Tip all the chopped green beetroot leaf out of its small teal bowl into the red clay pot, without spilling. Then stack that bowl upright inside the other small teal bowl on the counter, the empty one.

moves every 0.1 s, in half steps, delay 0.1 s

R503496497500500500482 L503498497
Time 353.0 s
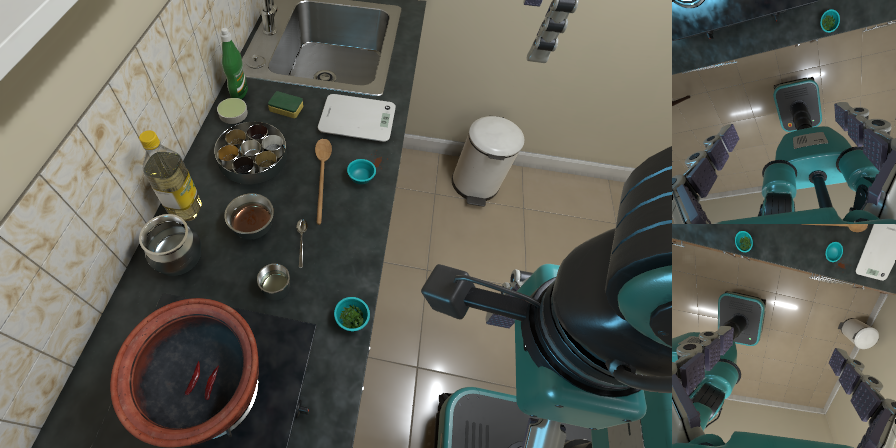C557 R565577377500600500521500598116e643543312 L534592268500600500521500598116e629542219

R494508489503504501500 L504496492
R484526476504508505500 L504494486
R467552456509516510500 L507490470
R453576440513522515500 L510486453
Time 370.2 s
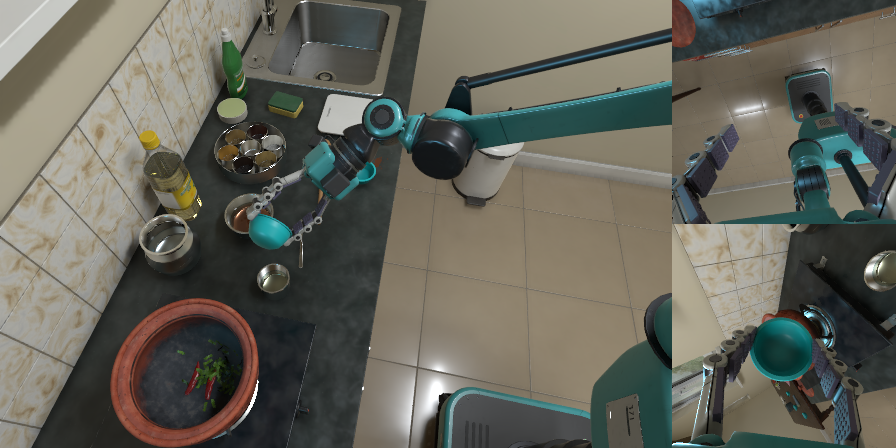C557 R473647349426554460563576487071e602565331 L541581229500600500521500598116e644542214

R554508602548488493500
R554510602546488493500
R556512602548488493500
R554514600548488493500
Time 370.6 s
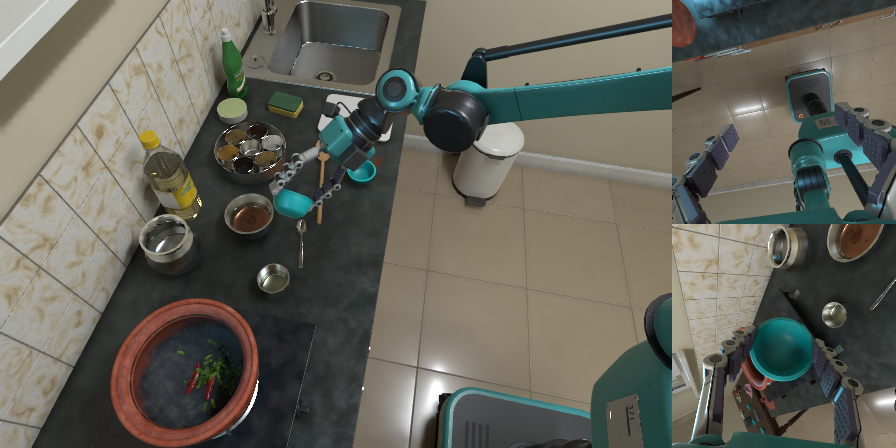C557 R482649366431566471566574512071e607563333 L541581230500600500521500598116e644542214

R554518600548488493500
R553520598548488493500
R553524598548488493500
R552526597548488493500
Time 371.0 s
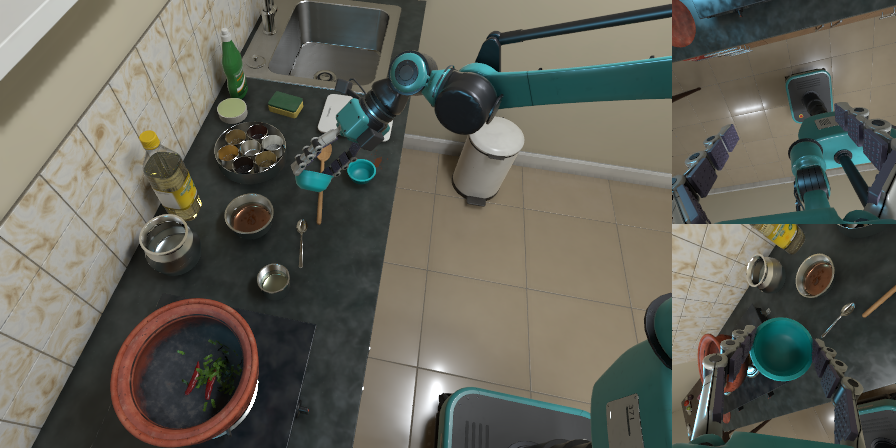C557 R491652383435575485567565536071e610562336 L541581230500600500521500598116e644542214

R552530597549488495500
R554534594549488495500
R552536595548488493500
R551542591548490493500
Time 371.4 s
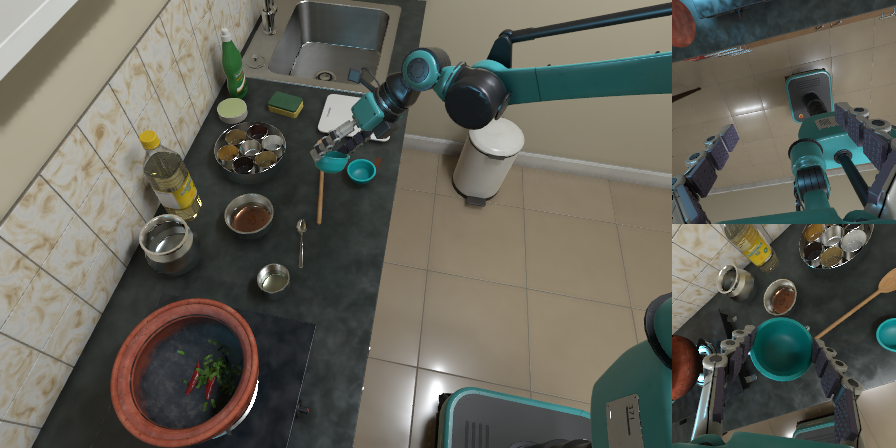C557 R500659401438579503565548559071e612563339 L541581230500600500521500598116e644542214

R551546591548490493500
R549552587548488493500
R548558583548488493500
R545564580548488493500
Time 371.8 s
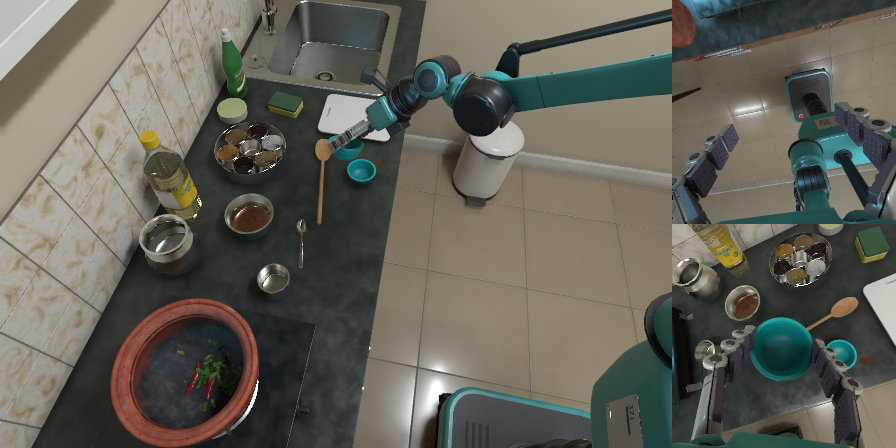C557 R507666414440578518562531572071e612564342 L541581230500600500521500598116e644542214

R542572572546488493500
R539584567540490493500
R536594560532492496500
R528598548520496498500
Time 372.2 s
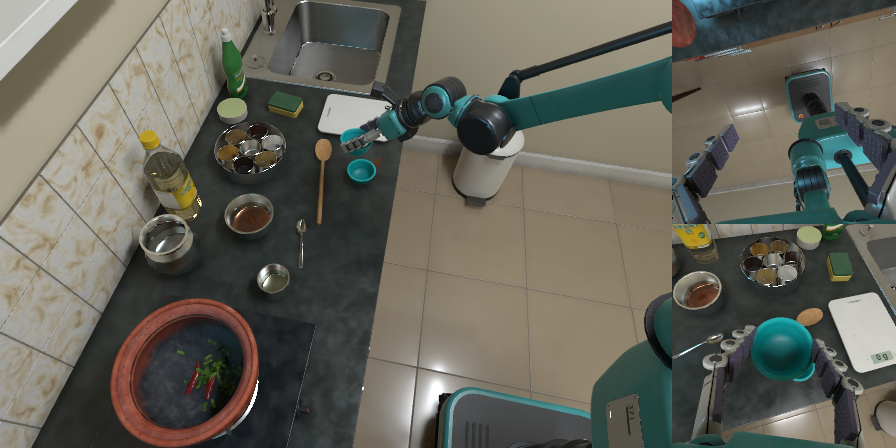C557 R514678427441573534557508582071e609571348 L541581230500600500521500598116e644542214

R522596535
R515582520
R509562510
R505536503
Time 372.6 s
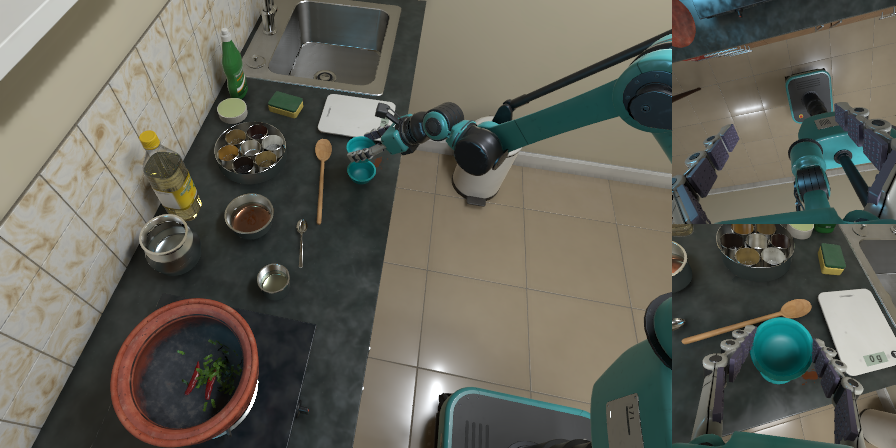C557 R518694434441570539556501583071e605582356 L541581230500600500521500598116e644542214

hold
hold
hold
hold
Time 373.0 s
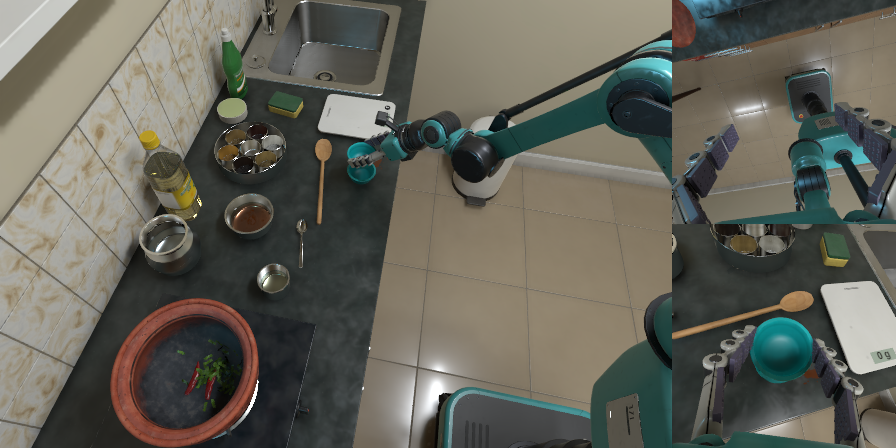C557 R518699435441571539556500583071e604585358 L541581230500600500521500598116e644542214

hold
R501496497
hold
R501496496
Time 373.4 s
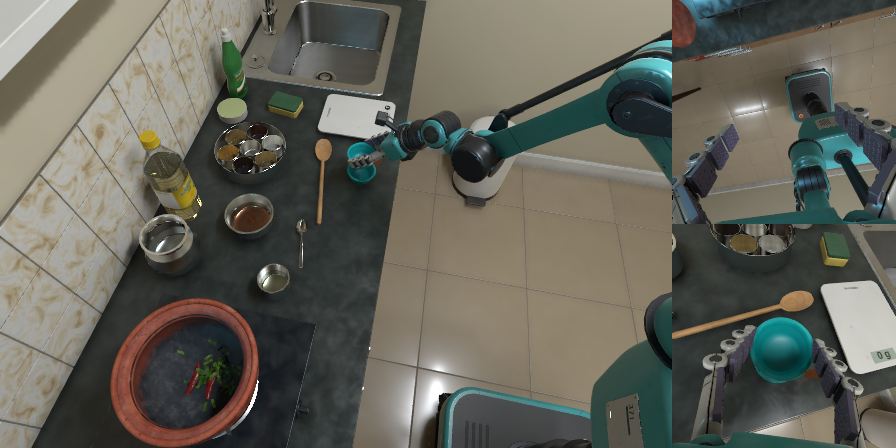C557 R518699435441571539556500583071e604585358 L541581230500600500521500598116e644542214

hold
hold
hold
hold
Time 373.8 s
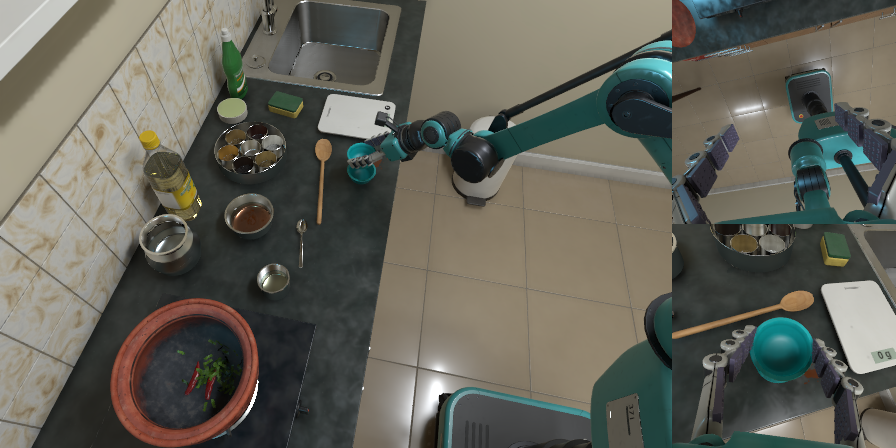C557 R518700435441571539556500583071e603585358 L541581230500600500521500598116e644542214

hold
hold
hold
hold
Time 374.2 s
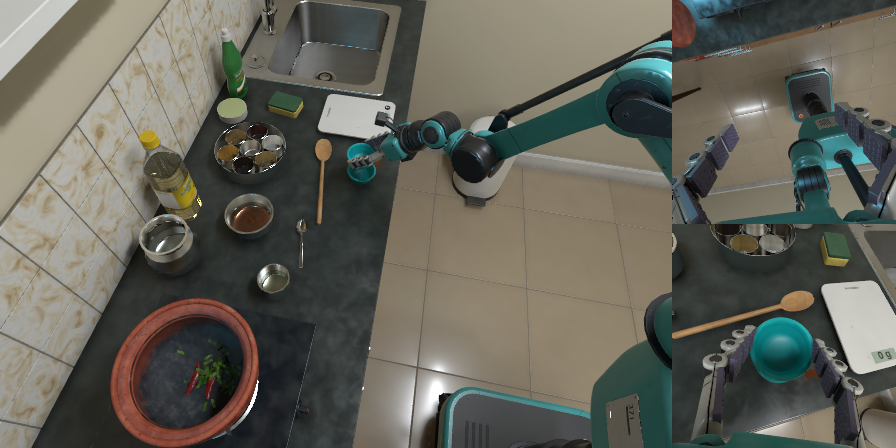C557 R518700435441571539556500583071e603585358 L541581230500600500521500598116e644542214

hold
hold
hold
hold
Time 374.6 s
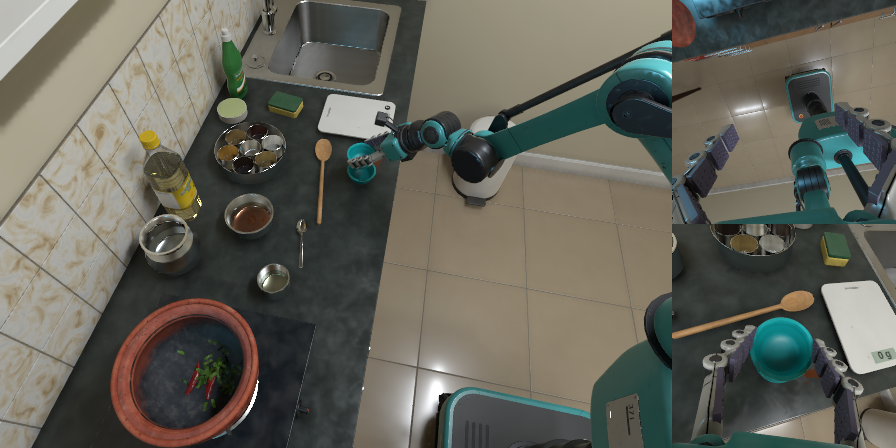C557 R518700435441571539556500583071e603585358 L541581230500600500521500598116e644542214

hold
hold
hold
hold
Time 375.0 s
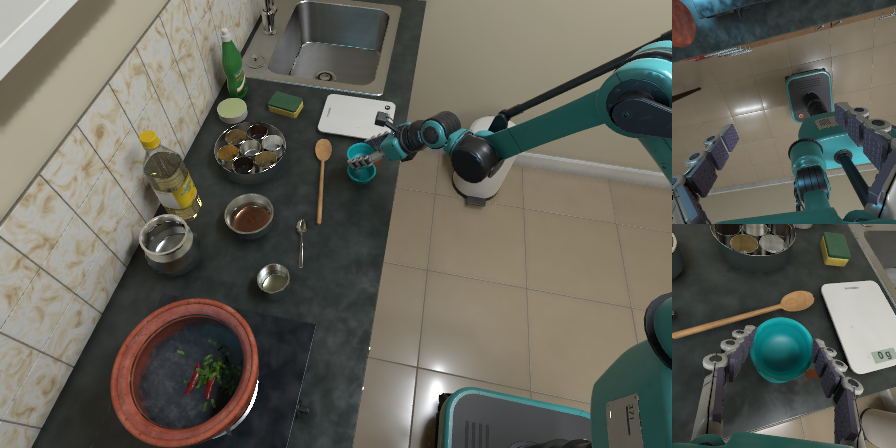C557 R518700435441571539556500583071e603585358 L541581230500600500521500598116e644542214

hold
hold
hold
hold
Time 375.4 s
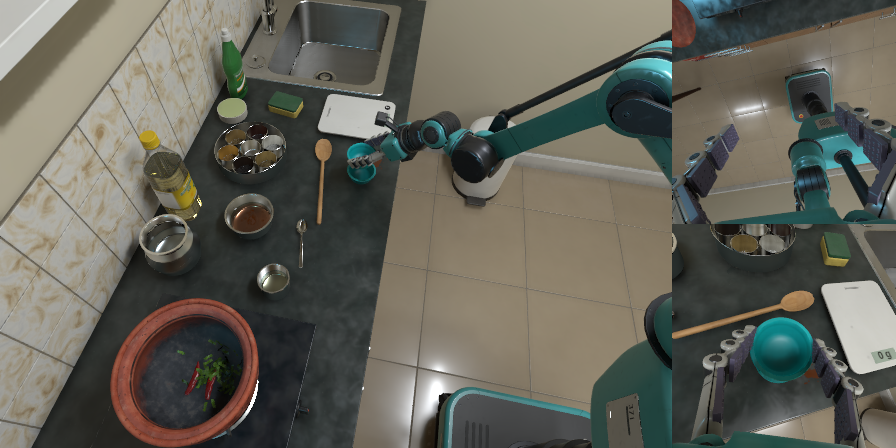C557 R518700435441571539556500583071e603585358 L541581230500600500521500598116e644542214

hold
hold
hold
R501512497
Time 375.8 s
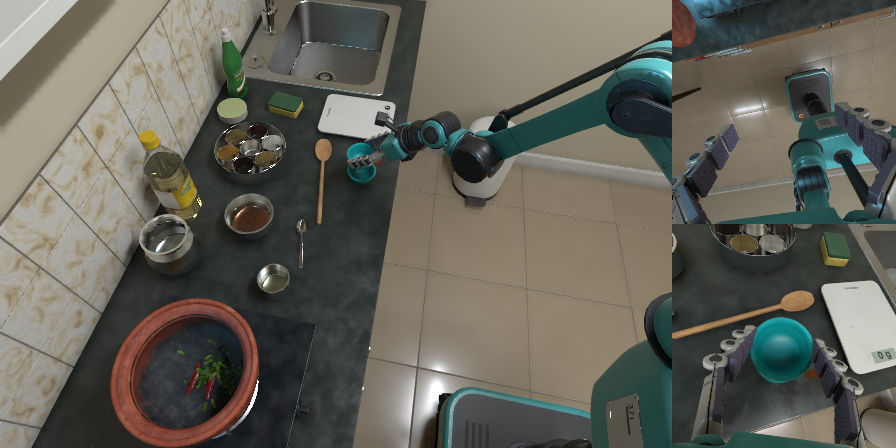C557 R518700435441571539556500583071e603585358 L541581230500600500521500598116e644542214

R501530496
R501546496
R501552496
R501548497
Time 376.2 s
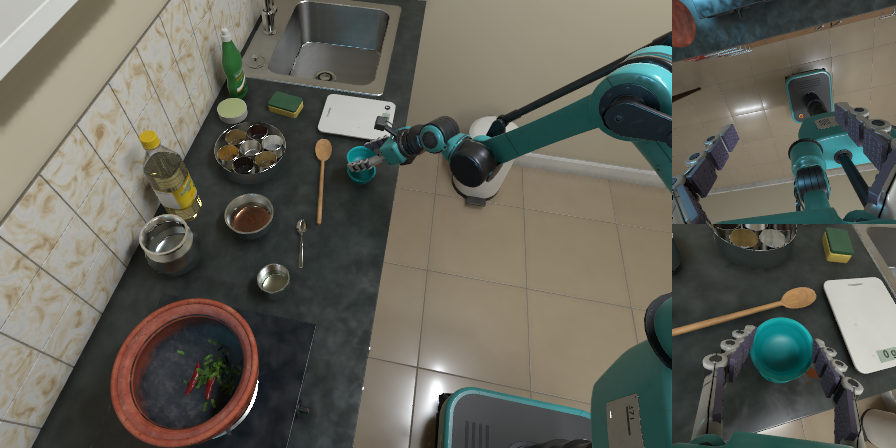C557 R518704434441570539556500583071e602589359 L541581230500600500521500598116e644542214

R503540497
R503528497
R501518497
R501508497
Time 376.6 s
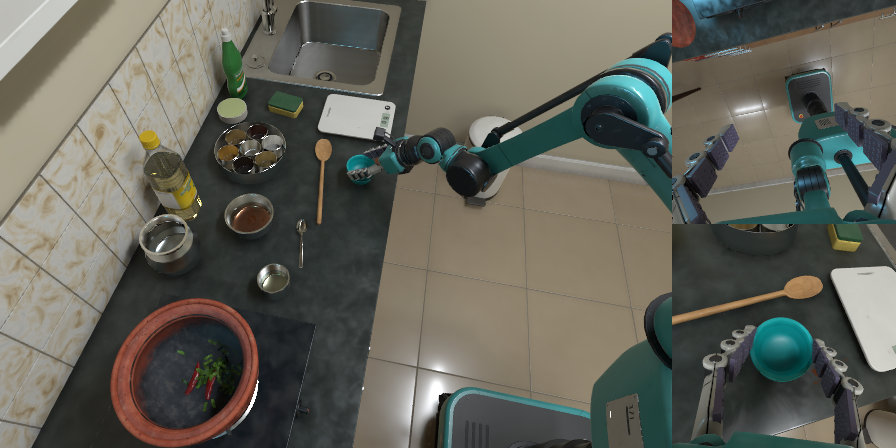C557 R518712434441570539556500583071e600595361 L541581230500600500521500598116e644542214

R501502497
hold
hold
hold
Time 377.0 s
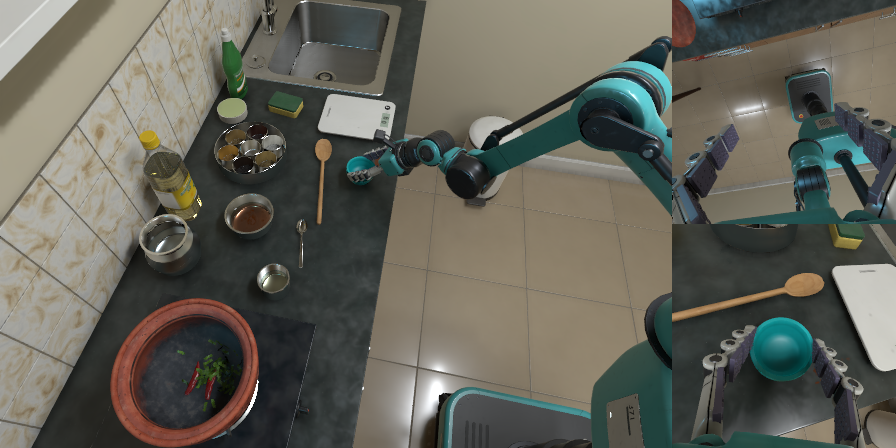C557 R518713434441570540556500583071e600596362 L541581230500600500521500598116e644542214

hold
hold
hold
hold
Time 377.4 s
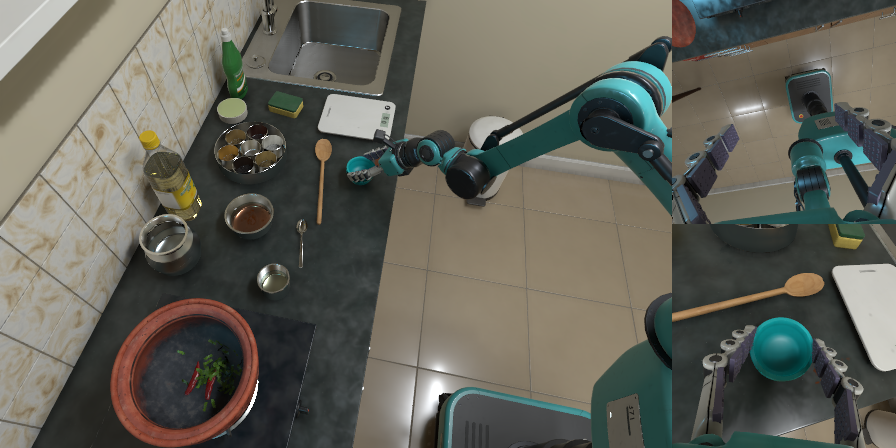C557 R518713434441570539556500583071e600596362 L541581230500600500521500598116e644542214

hold
hold
hold
hold
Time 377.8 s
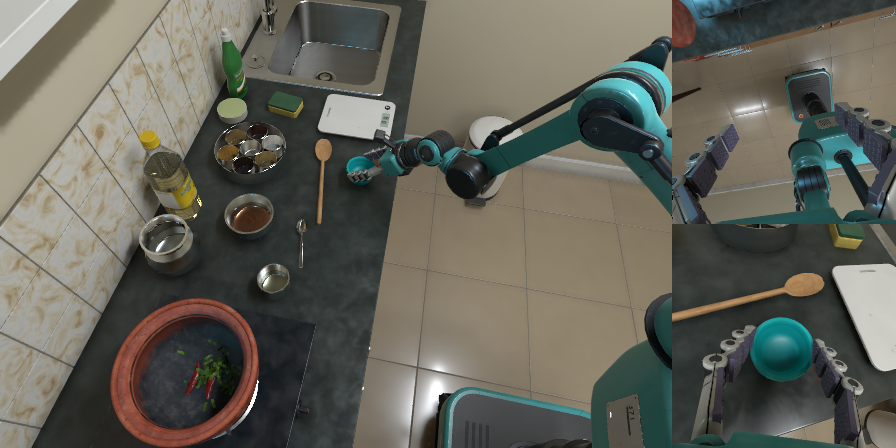C557 R518713434441570539556500583071e600596362 L541581230500600500521500598116e644542214

hold
hold
hold
hold
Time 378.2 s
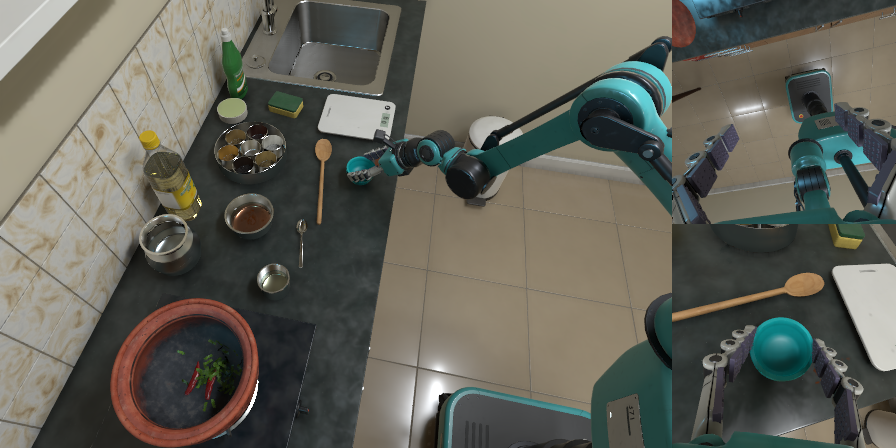C557 R518713434441570539556500583071e600596362 L541581230500600500521500598116e644542214

hold
hold
hold
hold
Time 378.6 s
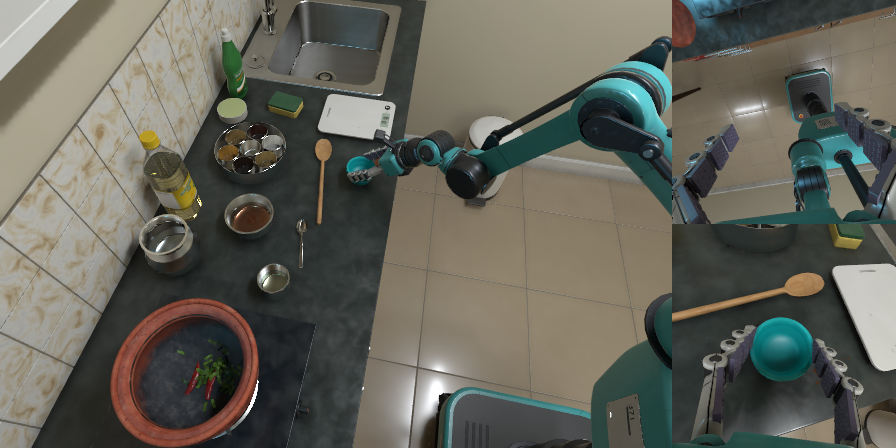C557 R518713434441570539556500583071e600596362 L541581230500600500521500598116e644542214

hold
hold
R501500497499500498522
hold
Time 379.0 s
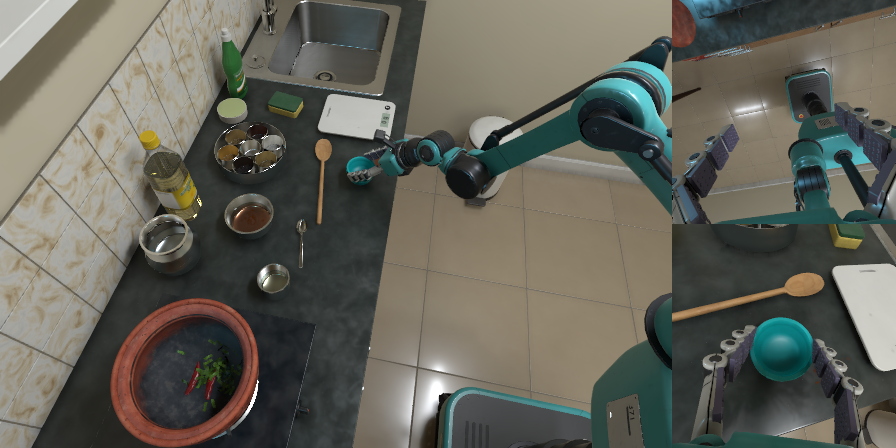C557 R518713434441570539556500583071e600596362 L541581230500600500521500598116e644542214

hold
hold
hold
R501494497
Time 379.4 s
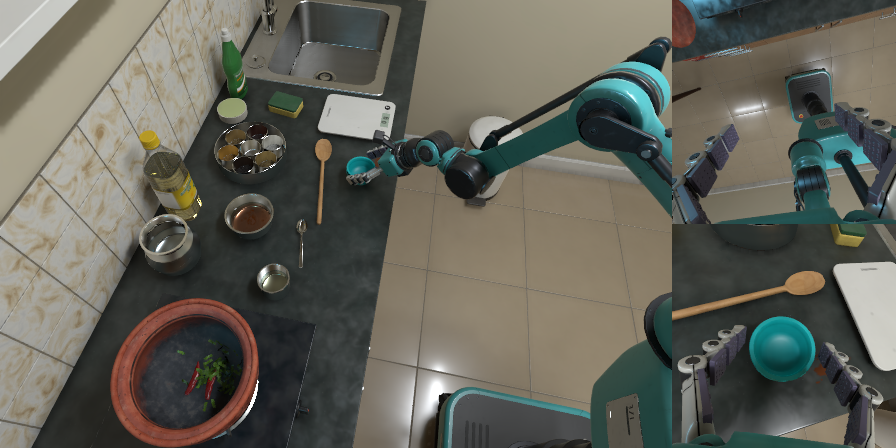C557 R518714434441571539556500583093e600596362 L541581230500600500521500598116e644542214

R501492497
R508480493
R517460488501500502523
R529432480
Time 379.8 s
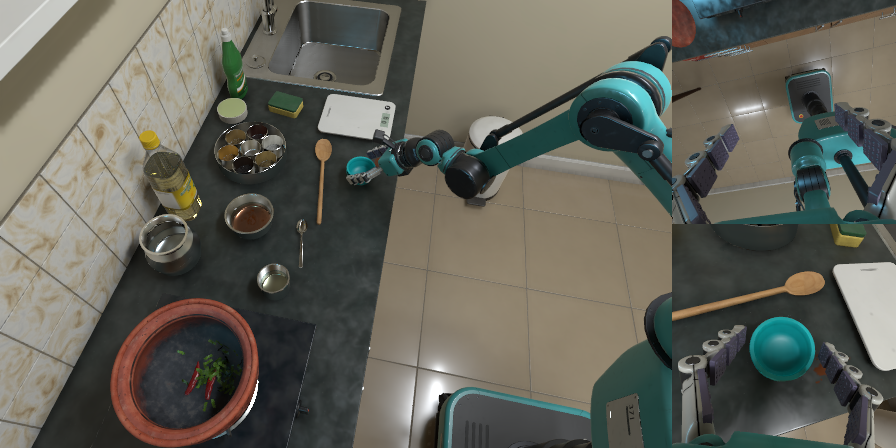C557 R518713434442571539556500583093e600595362 L541581230500600500521500598116e644542214

R539408472
R543394471
R543392471
R538402475
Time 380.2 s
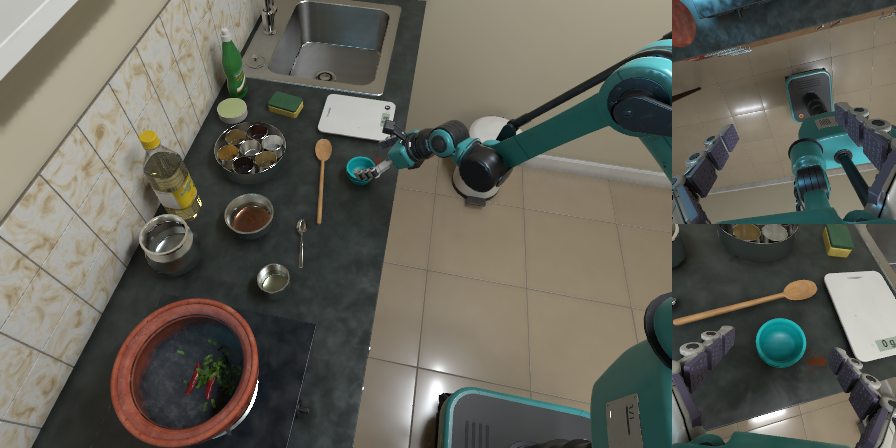C557 R524698430441571539556501583116e607579356 L541581230500600500521500598116e644542214

R531414477
R520442485
R510466491
hold
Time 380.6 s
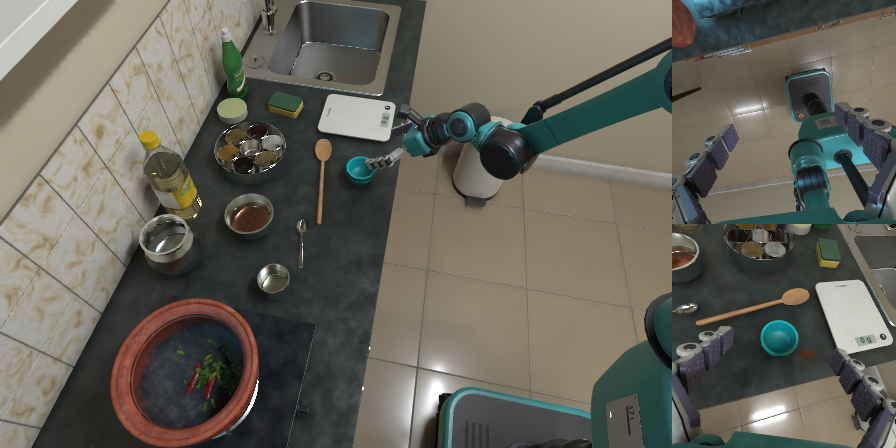C557 R529686427441571539556500583116e612571351 L541581230500600500521500598116e644542214

hold
R501496497
hold
hold
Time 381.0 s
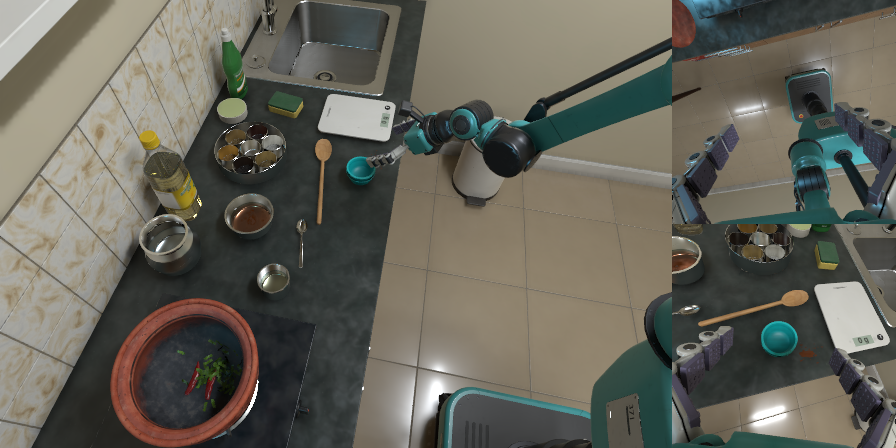C557 R529685427441571539556500583116e612570351 L541581230500600500521500598116e644542214

hold
hold
hold
hold
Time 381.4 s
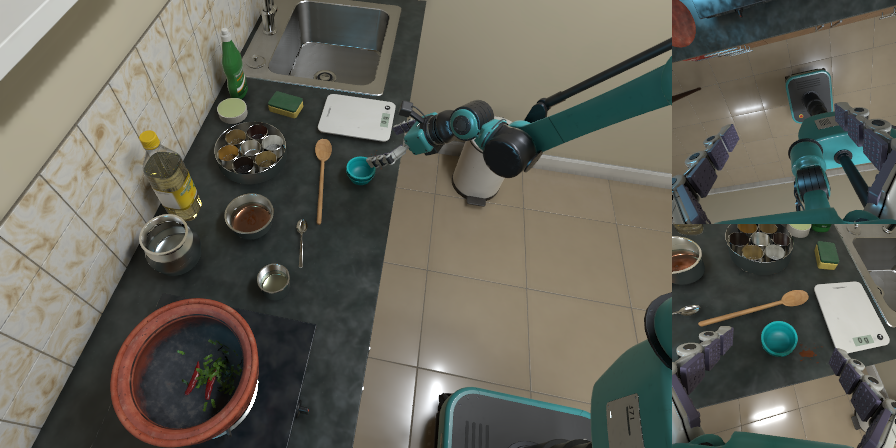C557 R529685427441570539556501583116e612570351 L541581230500600500521500598116e644542214

hold
hold
hold
hold
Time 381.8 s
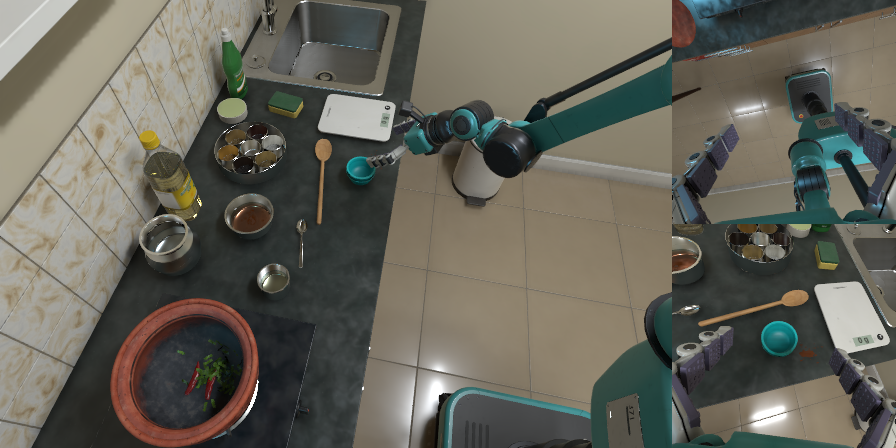C557 R529685427441571539556501583116e612570351 L541581230500600500521500598116e644542214

hold
hold
hold
hold
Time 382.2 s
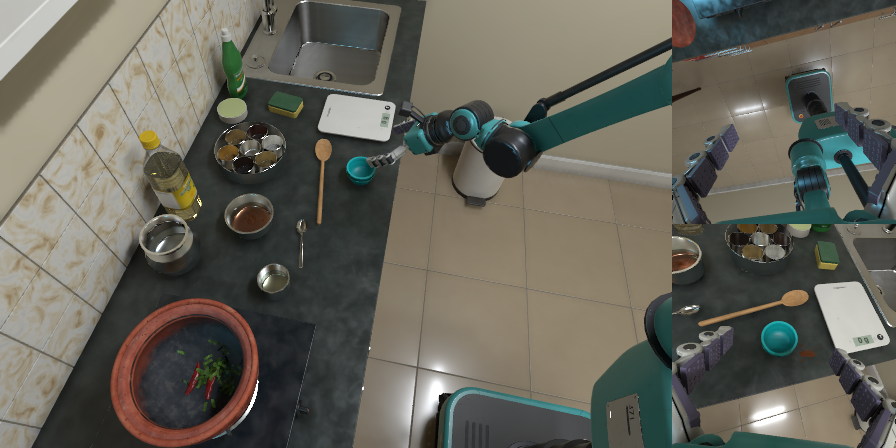C557 R529685427441571539556501583116e612570351 L541581230500600500521500598116e644542214

hold
hold
hold
hold
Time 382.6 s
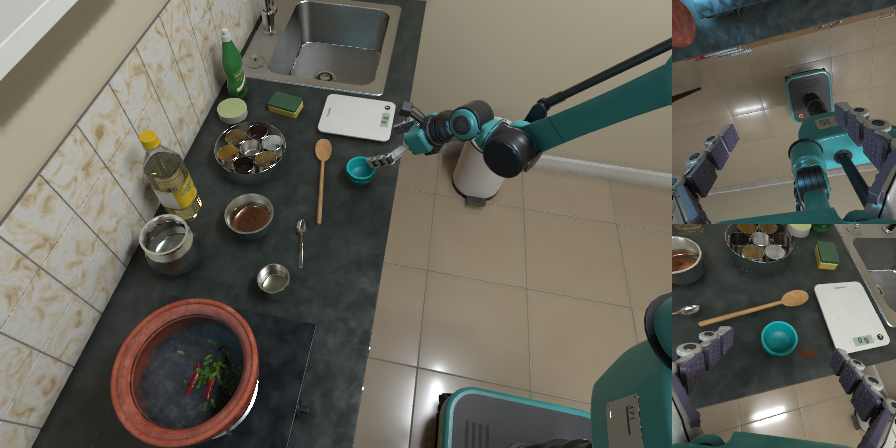C557 R529685427441571539556501583116e612570351 L541581230500600500521500598116e644542214

hold
hold
hold
hold
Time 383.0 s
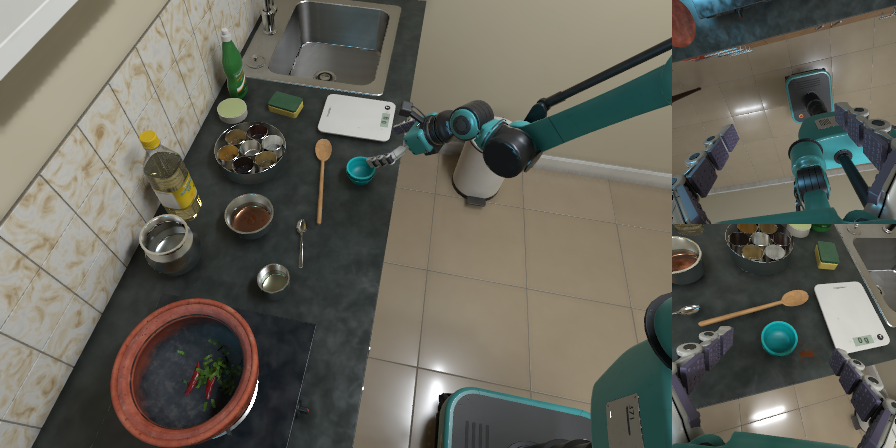C557 R529685427441571539556501583116e612570351 L541581230500600500521500598116e644542214

hold
hold
hold
hold
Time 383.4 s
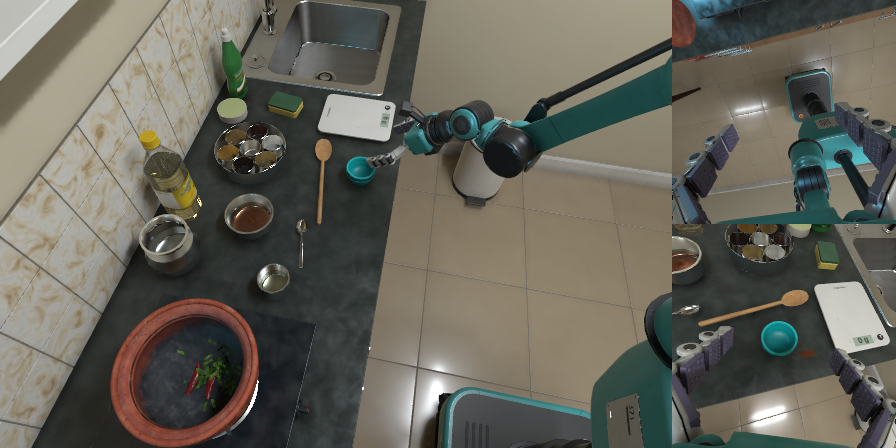C557 R529685427441571539556501583116e612570351 L541581230500600500521500598116e644542214

hold
hold
hold
hold
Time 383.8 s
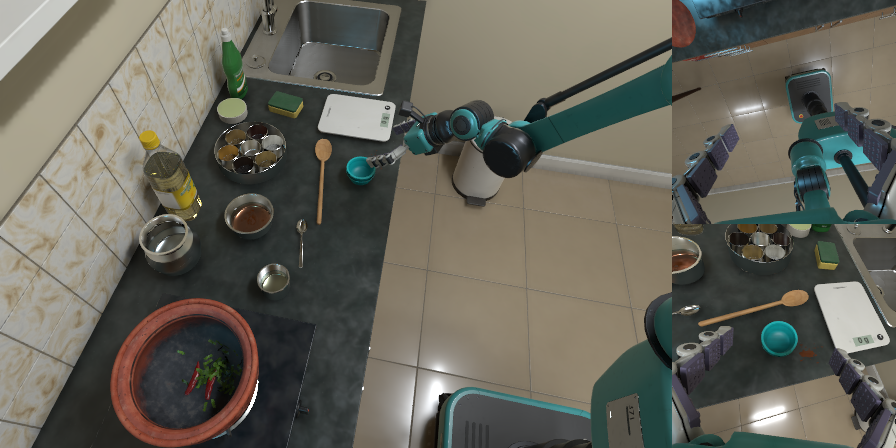C557 R529685427441571539556501583116e612570351 L541581230500600500521500598116e644542214

hold
hold
hold
hold
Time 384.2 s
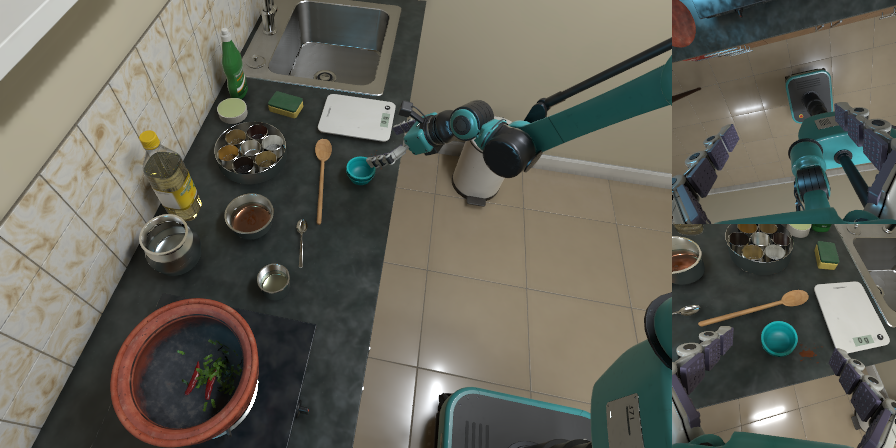C557 R529685427441571539556501583116e612570351 L541581230500600500521500598116e644542214

hold
hold
hold
hold
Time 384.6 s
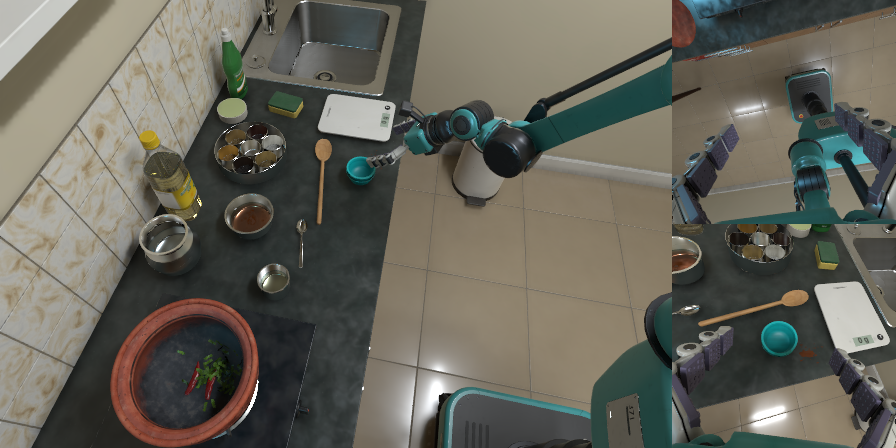C557 R529685427441571539556501583116e612570351 L541581230500600500521500598116e644542214

hold
hold
hold
hold
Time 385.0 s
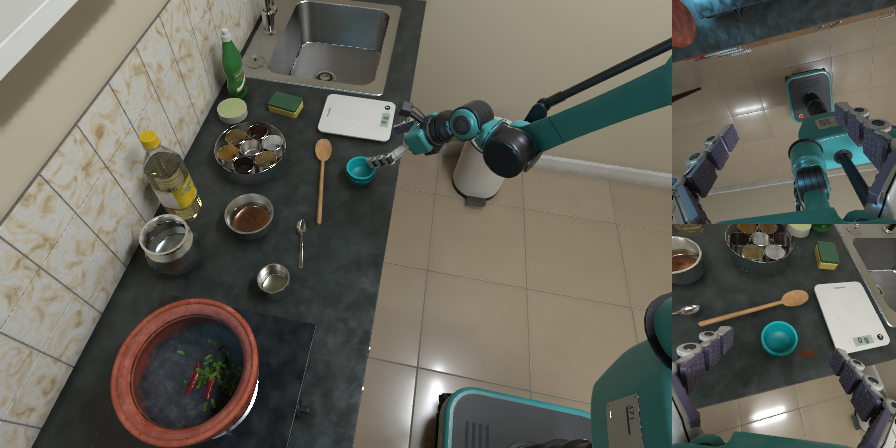C557 R529685427441571539556501583116e612570351 L541581230500600500521500598116e644542214

done
